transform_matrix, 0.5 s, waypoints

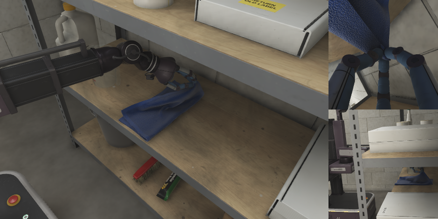R 829 -288 650, 68 -49 -55, 65 6 75, 5, tips 0 -9 148, 10 5 148, -9 7 148. Camera 223 -709 1176, 55 50 -67, 67 -74 1
matrix: 0.336 0.653 0.679 0.829 0.870 0.061 -0.490 -0.288 -0.361 0.755 -0.547 0.650; gripper: 0.005; thumb: 0.000 -0.009 0.148; index: 0.010 0.005 0.148; middle: -0.009 0.007 0.148

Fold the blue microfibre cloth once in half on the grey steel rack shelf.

matrix: 0.282 0.709 0.646 0.859 0.919 -0.007 -0.394 -0.223 -0.275 0.705 -0.654 0.624; gripper: 0.004; thumb: 0.000 0.007 0.139; index: -0.011 -0.007 0.134; middle: 0.009 -0.005 0.135
